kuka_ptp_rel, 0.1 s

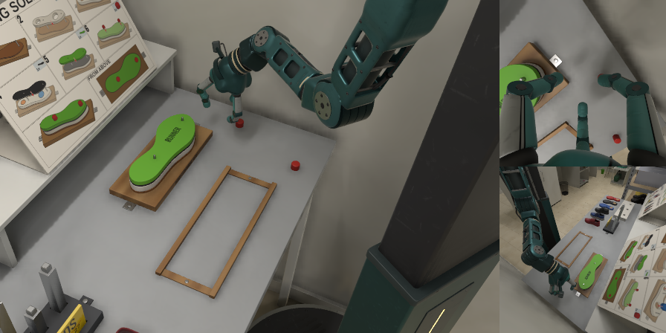R joints 5 10 79 39 -59 105, 526 18 83, 23 -3 -97, -58 -81 -11, 61, tips 0 -44 153, 31 18 153, -32 19 153. Torso joints 836. Base. Camera -366 593 934, 57 -43 -71, -54 -84 8

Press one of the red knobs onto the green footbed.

PTP_REL {A1 1.49, A2 1.64, A3 -2.66, A4 -0.56, A5 -1.23, A6 -0.08}
GRIP(47.3)
SET_thumb({thumb_x 0.0, thumb_y 3.8, thumb_z 0.0})
SET_middle({middle_x 0.9, middle_y -1.2, middle_z 0.1})
